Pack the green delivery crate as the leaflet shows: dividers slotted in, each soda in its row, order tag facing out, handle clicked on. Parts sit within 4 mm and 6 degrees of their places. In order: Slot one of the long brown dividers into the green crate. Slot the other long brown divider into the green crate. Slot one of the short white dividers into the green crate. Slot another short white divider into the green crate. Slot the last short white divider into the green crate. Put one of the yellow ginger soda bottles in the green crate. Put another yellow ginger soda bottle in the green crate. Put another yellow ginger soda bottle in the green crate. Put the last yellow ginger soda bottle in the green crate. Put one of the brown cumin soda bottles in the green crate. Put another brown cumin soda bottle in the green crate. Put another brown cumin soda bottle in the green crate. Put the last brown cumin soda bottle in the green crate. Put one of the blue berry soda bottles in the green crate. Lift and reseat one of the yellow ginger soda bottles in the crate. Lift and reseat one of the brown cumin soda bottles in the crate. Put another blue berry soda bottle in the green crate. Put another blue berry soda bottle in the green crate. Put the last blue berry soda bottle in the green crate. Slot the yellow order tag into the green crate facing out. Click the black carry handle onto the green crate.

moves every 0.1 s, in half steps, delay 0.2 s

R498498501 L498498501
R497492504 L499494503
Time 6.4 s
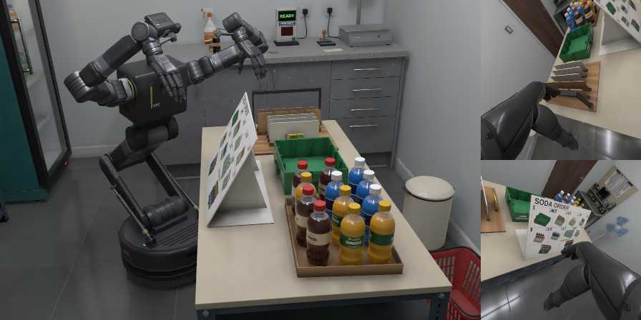C525 R439615634500600500567500426096t515488623i521606624m504606625r487607622l472604602e356610654 L508625726500600500433500574096t515512623i521394624m504394625r487393622l472396602e519610811

R497482504e503492501 L497482504e503500492
R496468506499500498500e502480504 L496470504499500498500e503494487
R496458506e500466509 L496460504e499482489
R496452504e504462509 L496454504e496478488
R498448501e507458510 L497446504e496472487
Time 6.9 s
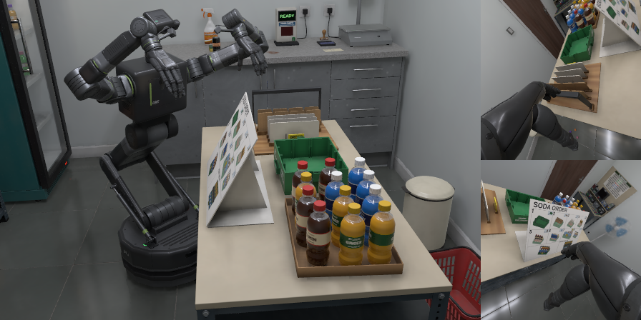C525 R438610635501600500567500426096t515488623i521606624m504606625r487607622l472604602e357608654 L507620727501600500433501574096t515512623i521394624m504394625r487393622l472396602e519610809

R500446500e505452511 L500446500e493466490
R498452501e501454511 L500452500e494464496
R499458503e498456510 L498456501e495466498
R498458501e500456509 L498458501e495466498
R500456500e500456509 L498456501e495466498
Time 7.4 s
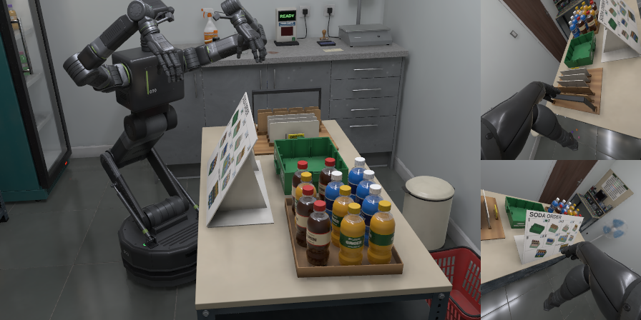C525 R438597635500600500567500426096t515488623i521606624m504606625r487607622l472604602e357596657 L507607727500600500433501574096t515512623i521394624m504394625r487393622l472396602e518601807

R500456500e502458508 L500456500e495466498
R501456502e502458508 L500456500e496466496
R499456503e501456506 L499456503e496468496
R498458501e499456507 L499458503e496466497
R498458501e501458506 L498458501e496466497
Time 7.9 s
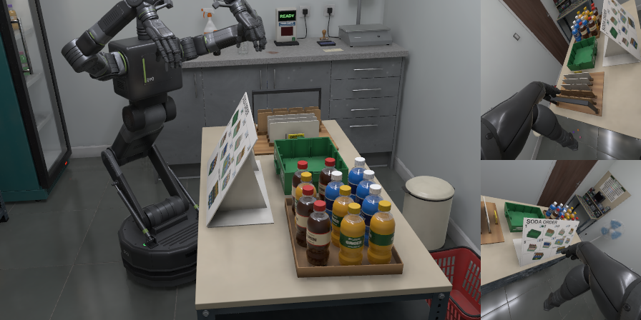C525 R438586635500600500567500426096t515488623i521606624m504606625r487607622l472604602e357584659 L507595727500600500433501574096t515512623i521394624m504394625r487393622l472396602e516592806

R498462501e503462505 L500460500e497470495
R500462500e502462504 L500462500e497472495
R500460500e502460504 L500462500e497472495
R501456502e502458504 L498458501e498470492
R499460503e502460504 L498460501e497472490
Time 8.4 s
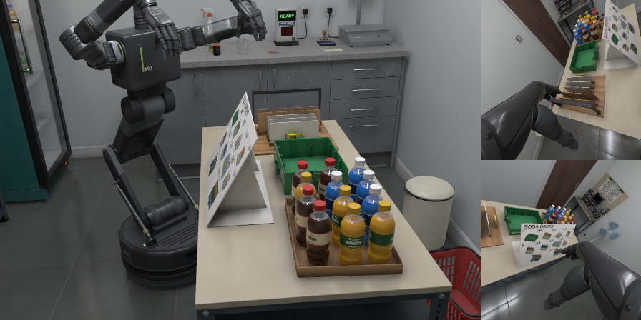C525 R438576634500600500567500426096t515488623i521606624m504606625r487607622l472604602e357573661 L508585727500600500433501574096t515512623i521394624m504394625r487393622l472396602e515583805

R498466501e501466502 L498466501e499478489
R498478501e499474498 L499478503e500488491
R500488500500500500500 L499488503e501496493
L498496501501500502500e501506493
L498498501
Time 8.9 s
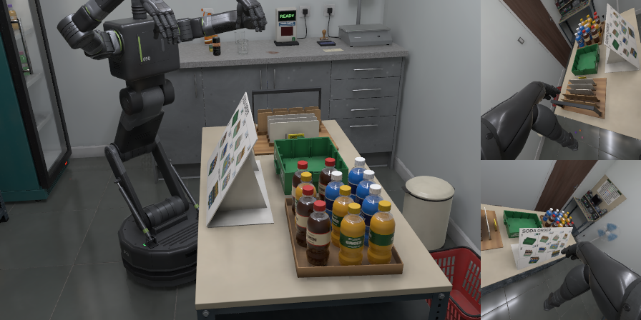C525 R439567634500600500567500426096t515488623i521606624m504606625r487607622l472604602e357563661 L508577727500600500432501574096t515512623i521394624m504394625r487393622l472396602e515577803

R497496504 L498496501500500500500
hold
hold
B502495502
B506485506
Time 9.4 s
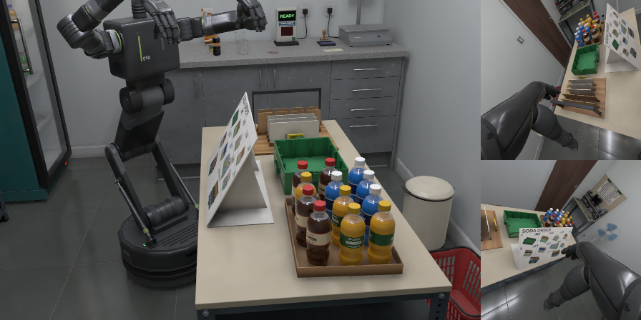C525 R439568634500600500567500426096t515488623i521606624m504606625r487607622l472604602e357563661 L508577726500600500432500574096t515512623i521394624m504394625r487393622l472396602e515578802

B511473511
B516462515
B520454518
B522448520
B523446522
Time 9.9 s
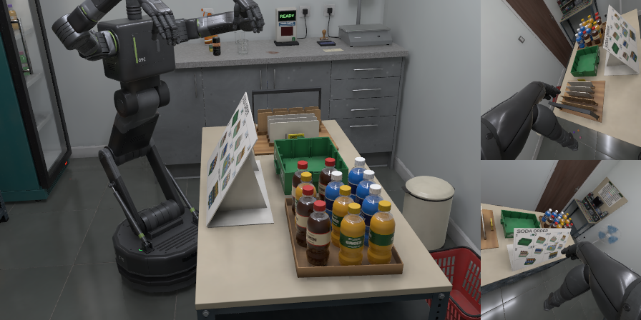C525 R438567624500600500570500429096t515488623i521606624m504606625r487607622l472604602e356563650 L504577719500600500430500571096t515512623i521394624m504394625r487393622l472396602e509577794

B523447522
L503498510 B521450520
B518456517
B515465514
B511475510
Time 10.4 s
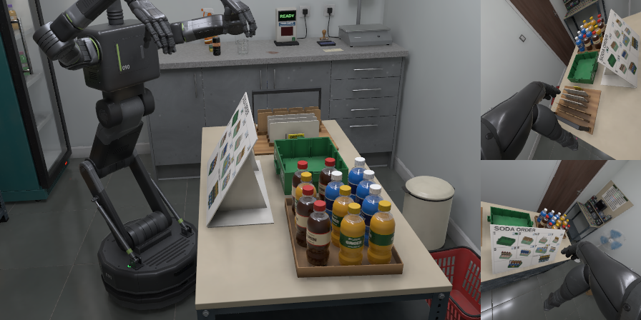C525 R438568598500600501576500435096t515488623i521606624m504606625r487607622l472604602e354563619 L496577698500600500424500565096t515512623i521394624m504394625r487393622l472396602e495578776

B505487505
B502495502
B505494503
B511487505
B517479508
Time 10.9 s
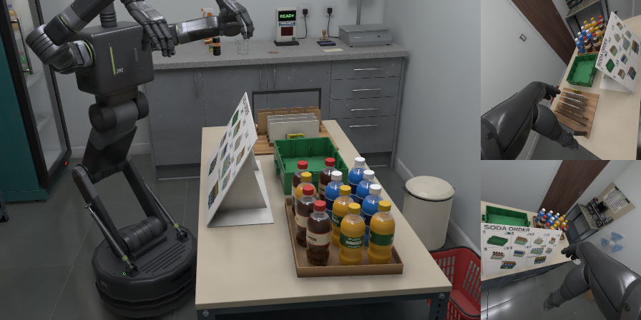C525 R438567591500600500577500437096t515488623i521606624m504606625r487607622l472604602e354563606 L494577692500600500423500563096t515512623i521394624m504394625r487393622l472396602e490578768

B522471510
B527465512
B531460514
B535456516
B538453518
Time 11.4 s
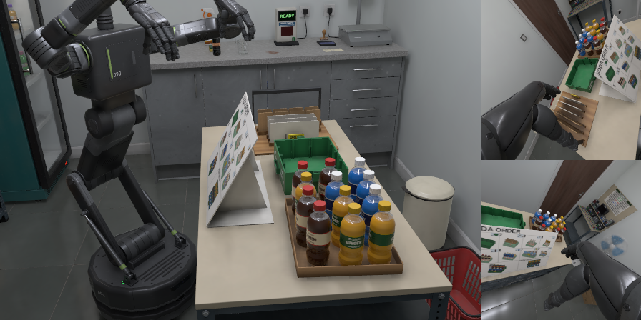C525 R443568574500600500579500439096t515488623i521606624m504606625r487607622l472604602e357563589 L494577677500600500420500561096t515512623i521394624m504394625r487393622l472396602e488577754

B540450519
B541448519
B543446520
B544446520
B542447519
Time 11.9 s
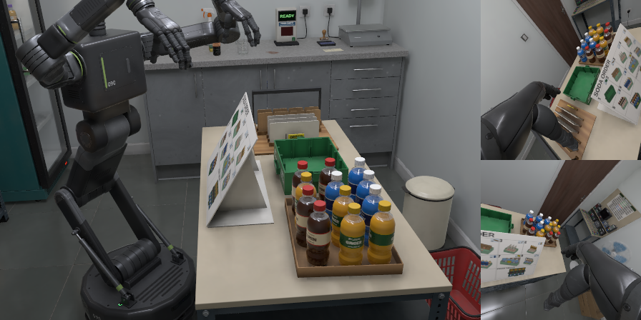C525 R454567546500600500584500445096t515488623i521606624m504606625r487607622l472604602e367563555 L498577652500600500416500555096t515512623i521394624m504394625r487393622l472396602e486578729

B541448519
B539451518
B536455516
B532459515
B528464513
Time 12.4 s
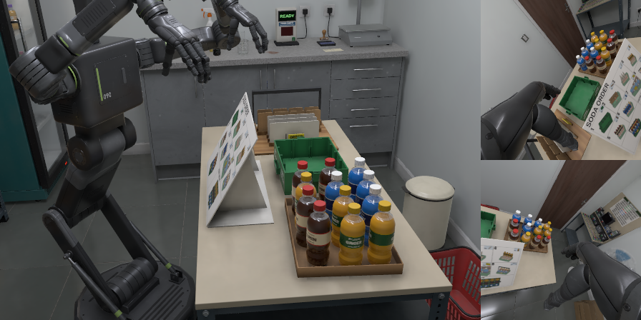C525 R467568515500600501587500451096t515488623i521606624m504606625r487607622l472604602e380563518 L503577624500600500413500548096t515512623i521394624m504394625r487393622l472396602e486577701

B523471511
B518477509
B513483506
B508490503
hold
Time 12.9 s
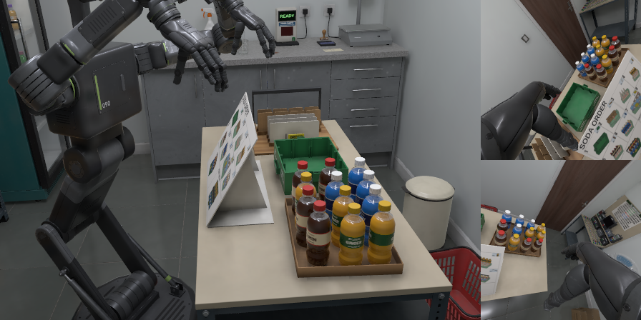C525 R476568498500600501589500455096t515488623i521606624m504606625r487607622l472604602e389563496 L507577609500600500410500545096t515512623i521394624m504394625r487393622l472396602e486578683

hold
hold
hold
hold
L508518521500482500500t500499500i500501500m500501500r500501500l500501500e492494529
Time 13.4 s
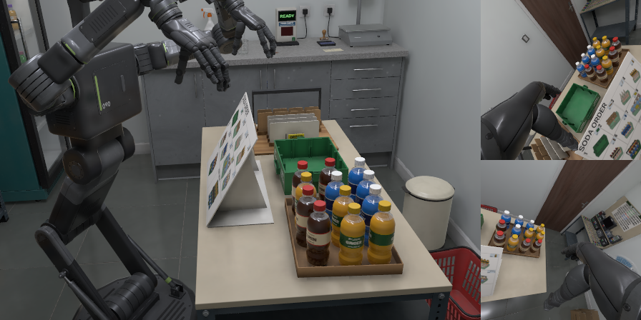C525 R476567497500600500590500456096t515488623i521606624m504606625r487607622l472604602e390563492 L507577608500600500410500544096t515512623i521394624m504394625r487393622l472396602e487577680

L518538549500464500500t500494501i500506501m500507500r500507500l500505503e484492557
L525550573499452498500t500489501i500511501m500512500r500512500l500508504e476488572
L528554580501448497500t500485501i500514501m500512500r500512500e472486570
L529558581502446499500t500487500i500512500m500512500r500512500l501507503e470484562
L530558579500444500500t500488500i500511500m500512500r500512500l501507503e475496553
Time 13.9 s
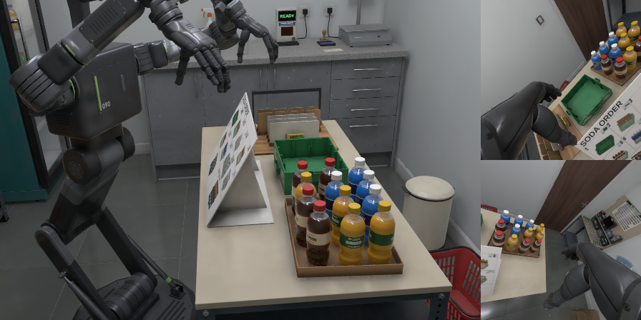C525 R476568496500600500590500455096t515488623i521606624m504606625r487607622l472604602e390563492 L512586618501600500402501519084t515503624i521404626m504403625r488403622l472402606e484576690

L530556574500444500500t500487500i500511500m500512500r500512500l500511502e482508540
L530558574502444499500t500487500i500511500m500512500r500512500l500514501e487514531
L529558577504446498500t500490500i500512500m500512500r500512500l500512500e486512529
L528558580502444499500t500491500i500512500m500512500r500512500l500511500e487514527
L528558578501444497500t500491500i500506500m500507500r500507500l500511500e490518521
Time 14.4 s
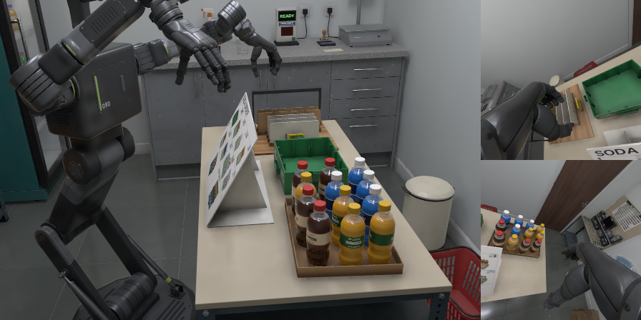C525 R477568496500600500590500455096t515488623i521606624m504606625r487607622l472604602e391563493 L520602639500600501405501468045t515482624i521423626m504423625r488422622l473419609e478576703

L528558575501446497500t500498500i500506500m500505500r500505500l500505500
L529558577502446499500t500497500m500504500r500503500l500504500
L531558576502446499500t500497499i500503499m500502499
L529558577502444499500t501485497i500508498m500504499
L529558577502444499500t500499500i500501500m500501500
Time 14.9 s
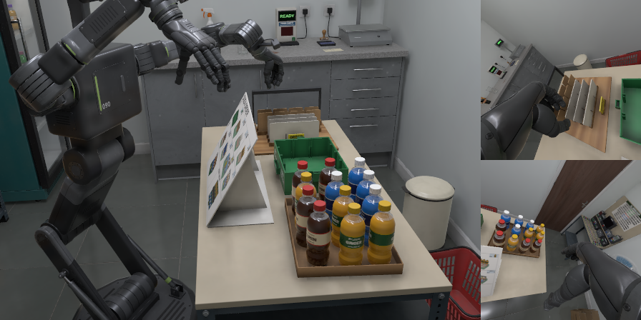C525 R476567497500600500590500455096t515488623i521606624m504606625r487607622l472604602e391563493 L528618660501600502433502426025t515474625i521434626m504434625r488433622l472431609e475581709

L528558575502444499500t500494498i500503499m500502499
L528558573502444499500t499505502i500496501m500499501
L524550566502446499500t500504501e510512488
L520542555501448497500e512508483
L518542545501460497500t500502500
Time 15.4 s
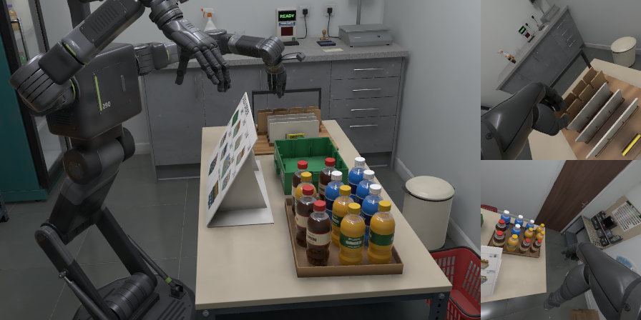C525 R476567497500600500590500455096t515488623i521606624m504606625r487607622l472604602e391563493 L537634681499600503479503402018t515469624i521437625m504436625r488434622l472432609e475588710

L512546538502476499500
L508544525
R496496500 L503540514
L498524505
L498506501
